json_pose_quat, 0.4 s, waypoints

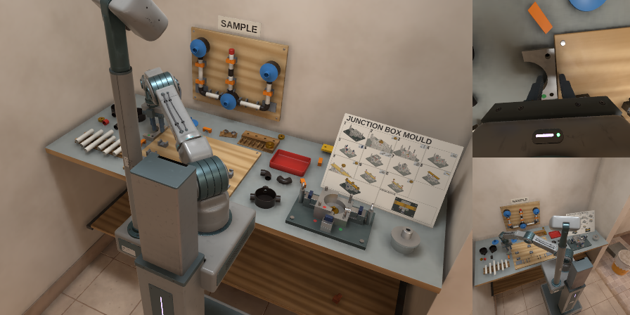R 508 499 888, 0 -9 -100, 1 -100 9, 32. Base. Camera -770 -468 1868, 74 33 -58, 43 -90 4
{"arm": {"position": [0.508, 0.499, 0.888], "rotation": [0.045, 0.999, 0.004, 0.001], "gripper": 0.032}, "base": [0.000, 0.000, 0.000]}

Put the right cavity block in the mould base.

{"arm": {"position": [0.508, 0.497, 0.875]}}
